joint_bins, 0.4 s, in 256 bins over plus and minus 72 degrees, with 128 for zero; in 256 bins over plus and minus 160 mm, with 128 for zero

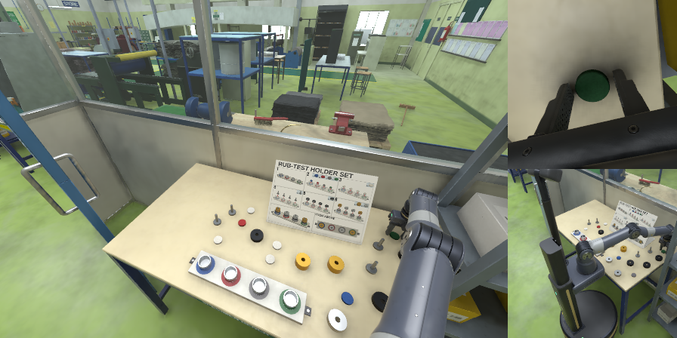R joints 19 85 15 0 80 -18, 709 -219 14, 0 1 -100, -1 -100 -1, 49. Torso joints 534. Base. Camera 23 185 753, 74 29 -61, 37 -93 0

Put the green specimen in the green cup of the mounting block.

128 129 128 128 128 128 113 128 128 128 128
